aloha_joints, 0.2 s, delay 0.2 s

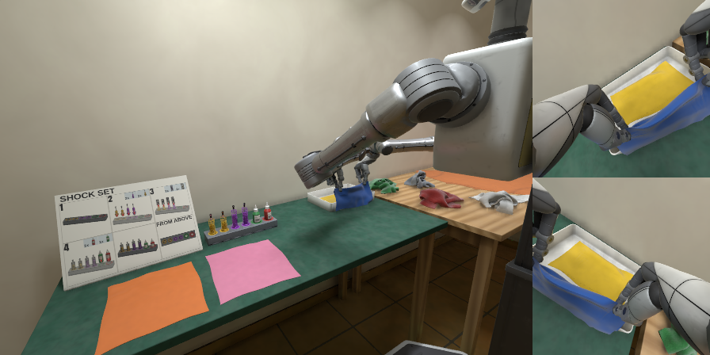R joints 41 49 -55 108 42 -74 65, 626 -211 104, -24 9 -97, 97 -1 -24, 0, tips 17 43 133, 19 56 134, 7 48 68, -11 47 60. L joints 52 20 -63 94 34 -85 76, 625 -35 104, -24 -8 -97, -97 1 24, 0, tips 16 -36 135, 19 -51 134, 7 -48 68, -11 -47 60. Torso joints 795. Base. Camera -236 790 482, 87 -43 -25, -46 -89 -6
[0.902, 0.349, -1.098, 1.648, 0.587, -1.491, 1.333, 0.00, 0.016, -0.036, 0.135, 0.019, -0.051, 0.134, 0.007, -0.048, 0.068, -0.011, -0.047, 0.060, 0.713, 0.856, -0.963, 1.885, 0.738, -1.299, 1.133, 0.00, 0.017, 0.043, 0.133, 0.019, 0.056, 0.134, 0.007, 0.048, 0.068, -0.011, 0.047, 0.060, 0.795, 0.000, 0.000, 0.000]

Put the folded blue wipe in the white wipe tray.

[0.938, 0.298, -1.096, 1.434, 0.616, -1.372, 1.249, 0.00, 0.020, -0.068, 0.122, 0.024, -0.027, 0.121, 0.007, -0.048, 0.068, -0.011, -0.047, 0.060, 0.768, 0.781, -0.987, 1.684, 0.772, -1.225, 1.045, 0.00, 0.019, 0.067, 0.122, 0.023, 0.033, 0.122, 0.007, 0.048, 0.068, -0.011, 0.047, 0.060, 0.794, 0.000, 0.000, 0.000]
